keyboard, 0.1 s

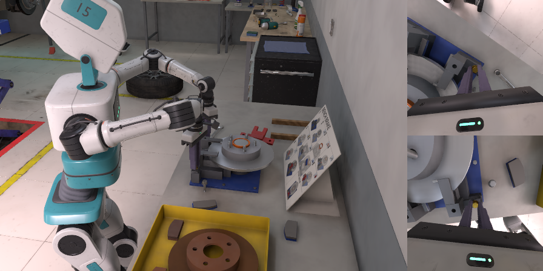R -33 826 1307, 0 100 1, -47 0 -88, 16. L 13 827 1538, 0 100 0, -49 0 87, 16. Base. Camera 909, 0 47 88, 100 0 0

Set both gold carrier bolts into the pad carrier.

R> e12 x16 L> e12 x15
